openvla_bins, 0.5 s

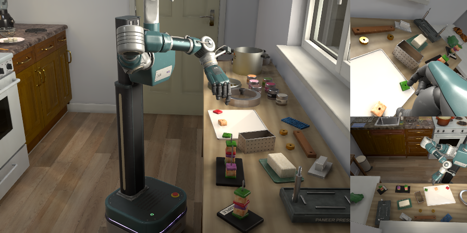R 190 -69 1509, 8 90 42, 44 34 -83, 30, tips 15 16 124, 15 78 125, 6 44 74, -10 40 66, -22 39 59. Base. Camera 1500, 1 -92 -38

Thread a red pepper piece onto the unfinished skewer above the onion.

131 115 233 129 92 113 79 128 128 128 128 128 128 128 128 128 128 128 128 128 128 128 128 128 128
